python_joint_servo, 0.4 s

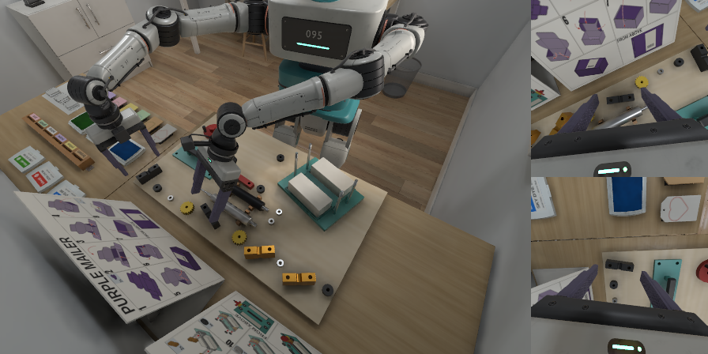R joints 102 36 -115 44 -71 85 -62, 608 -397 104, 0 0 -100, -93 37 0, 100. L joints 99 -9 -109 47 -83 54 29, 656 -117 108, 43 -25 -87, -49 -87 0, 100. Torso joints 308. Base. Camera 877 203 681, -52 -29 -81, -42 91 -5
right.servo_j([1.785, 0.624, -1.999, 0.774, -1.234, 1.490, -1.089])
right.gripper.move(0.100)
left.servo_j([1.722, -0.162, -1.911, 0.816, -1.452, 0.945, 0.503])
left.gripper.move(0.100)
torso.move(0.308)
base.move(0.000, 0.000, 0.000)

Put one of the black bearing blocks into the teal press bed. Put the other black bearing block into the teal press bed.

right.servo_j([1.712, 0.626, -1.996, 0.775, -1.244, 1.419, -1.087])
left.servo_j([1.660, -0.167, -1.958, 0.822, -1.506, 0.875, 0.553])
